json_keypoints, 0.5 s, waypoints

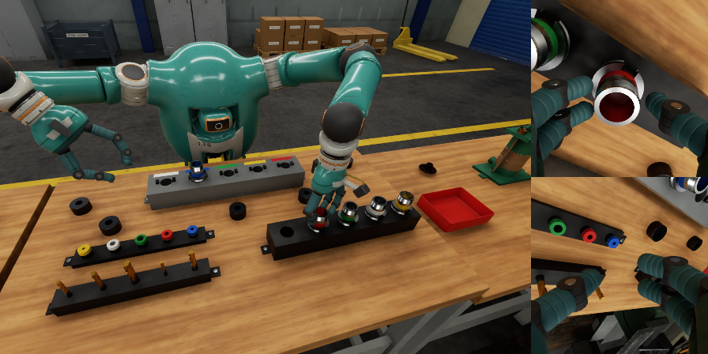R 471 -238 212, 6 56 -83, -53 72 44, 29, tips 0 -24 145, 12 22 146, -12 22 146. L 602 188 103, 0 0 -100, 49 -87 0, 41, tips 0 30 145, 12 -29 147, -12 -29 147. Base. Camera 969 -61 549, -74 22 -63, 26 96 3
{"right": {"points": [463.6, -304.6, 311.9, 483.7, -255.6, 201.5, 457.8, -220.4, 223.2], "thumb": [0.0, -23.6, 145.4], "index": [11.5, 22.3, 146.5], "middle": [-11.5, 22.3, 146.5]}, "left": {"points": [602.9, 188.3, 223.0, 617.5, 161.7, 102.9, 587.5, 215.2, 103.1], "thumb": [0.0, 29.7, 145.2], "index": [11.5, -28.8, 146.7], "middle": [-11.5, -28.6, 146.5]}, "base": [0.0, 0.0, 0.000]}

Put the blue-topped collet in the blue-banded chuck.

{"right": {"points": [515.9, -167.5, 291.0, 528.7, -145.6, 171.2, 485.6, -123.7, 180.7], "index": [11.5, 22.8, 146.4], "middle": [-11.5, 22.8, 146.4]}, "left": {"points": [602.8, 189.3, 221.9, 617.5, 161.6, 102.0, 587.3, 215.4, 101.8], "thumb": [0.0, 29.8, 145.1], "index": [11.5, -29.3, 146.6], "middle": [-11.5, -28.7, 146.5]}, "base": [-0.2, 0.1, 0.000]}
